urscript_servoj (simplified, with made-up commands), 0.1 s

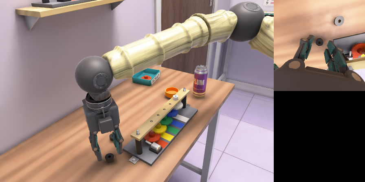R joints 113 4 78 86 -66 -83 -81, 685 237 56, 0 0 -100, -36 -93 0, 46. Torso joints 399. Camera 294 456 488, 65 -57 -50, -69 -72 -6
servoj([1.9775, 0.0717, 1.3696, 1.5011, -1.1524, -1.4456, -1.4110])
rq_move(151)
set_torso([0.399])

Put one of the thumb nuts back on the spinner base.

servoj([1.9751, 0.0726, 1.3645, 1.5057, -1.1567, -1.4346, -1.4055])
